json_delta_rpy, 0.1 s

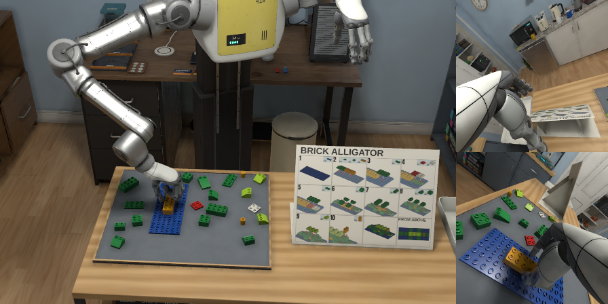R 429 -387 48, 1 1 -100, 41 91 1, 21, tips 14 24 134, 16 77 135, 7 47 77, -11 45 67. L 578 96 552, 0 0 -100, -100 0 0, 104, tips 9 10 133, 25 -112 135, 6 -113 135, -11 -113 131. Base. Camera 1781 -711 1222, -76 29 -58, 36 93 1

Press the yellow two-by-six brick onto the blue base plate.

{"right": {"position": {"x": 0.1, "y": -0.1, "z": 3.0}, "rotation": {"roll": -0.3, "pitch": 0.4, "yaw": 0.0}, "grip": 0.19, "middle": {"middle_x": 0.0, "middle_y": 0.2, "middle_z": 1.3}, "ring": {"ring_x": 0.0, "ring_y": -1.3, "ring_z": 2.6}}}
